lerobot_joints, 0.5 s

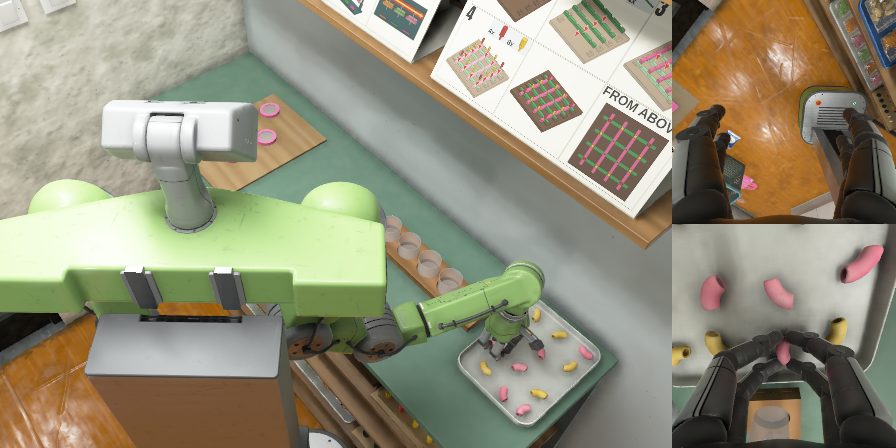R joints 72 -28 70 59 136 126 -65, 194 -547 21, 0 0 -100, -62 78 0, 3, tips 19 -9 145, 18 9 146, -18 10 146, -18 -10 146. L joints 36 -37 60 91 64 -153 118, 316 369 67, 0 0 -100, 0 -100 0, 126, tips 18 74 147, 18 -74 147, -18 -74 147, -18 74 147. Torso joints 732. Base. Camera -518 -216 1333, 63 3 -78, 2 -100 -1
{"right_j1.pos": 72.1, "right_j2.pos": -28.0, "right_j3.pos": 69.8, "right_j4.pos": 59.3, "right_j5.pos": 135.8, "right_j6.pos": 126.1, "right_j7.pos": -64.9, "right_grip.pos": 2, "right_thumb_x.pos": 18.6, "right_thumb_y.pos": -9.1, "right_thumb_z.pos": 145.4, "right_index_x.pos": 18.4, "right_index_y.pos": 9.5, "right_index_z.pos": 145.6, "right_middle_x.pos": -18.4, "right_middle_y.pos": 9.7, "right_middle_z.pos": 145.7, "right_ring_x.pos": -18.4, "right_ring_y.pos": -10.1, "right_ring_z.pos": 145.8, "left_j1.pos": 36.1, "left_j2.pos": -36.9, "left_j3.pos": 60.1, "left_j4.pos": 91.4, "left_j5.pos": 64.1, "left_j6.pos": -152.7, "left_j7.pos": 118.0, "left_grip.pos": 100, "left_thumb_x.pos": 18.4, "left_thumb_y.pos": 74.0, "left_thumb_z.pos": 146.6, "left_index_x.pos": 18.4, "left_index_y.pos": -74.1, "left_index_z.pos": 146.5, "left_middle_x.pos": -18.4, "left_middle_y.pos": -74.1, "left_middle_z.pos": 146.5, "left_ring_x.pos": -18.4, "left_ring_y.pos": 74.1, "left_ring_z.pos": 146.5, "t1.pos": 732.5, "forward.pos": 0.0, "left.pos": 0.0, "turn_left.pos": 0.0}

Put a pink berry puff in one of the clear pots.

{"right_j1.pos": 66.5, "right_j2.pos": -31.4, "right_j3.pos": 80.4, "right_j4.pos": 59.3, "right_j5.pos": 127.4, "right_j6.pos": 138.3, "right_j7.pos": -68.0, "right_grip.pos": 0, "right_thumb_x.pos": 18.2, "right_thumb_y.pos": -2.4, "right_thumb_z.pos": 142.3, "right_index_x.pos": 18.4, "right_index_y.pos": -2.1, "right_index_z.pos": 140.5, "right_middle_x.pos": -18.4, "right_middle_y.pos": -1.4, "right_middle_z.pos": 140.4, "right_ring_x.pos": -18.4, "right_ring_y.pos": 1.4, "right_ring_z.pos": 140.4, "left_j1.pos": 36.0, "left_j2.pos": -36.8, "left_j3.pos": 60.1, "left_j4.pos": 91.4, "left_j5.pos": 64.1, "left_j6.pos": -152.7, "left_j7.pos": 118.0, "left_grip.pos": 100, "left_thumb_x.pos": 18.4, "left_thumb_y.pos": 74.0, "left_thumb_z.pos": 146.6, "left_index_x.pos": 18.4, "left_index_y.pos": -74.1, "left_index_z.pos": 146.5, "left_middle_x.pos": -18.4, "left_middle_y.pos": -74.1, "left_middle_z.pos": 146.5, "left_ring_x.pos": -18.4, "left_ring_y.pos": 74.1, "left_ring_z.pos": 146.5, "t1.pos": 732.4, "forward.pos": -0.1, "left.pos": -0.1, "turn_left.pos": 0.0}
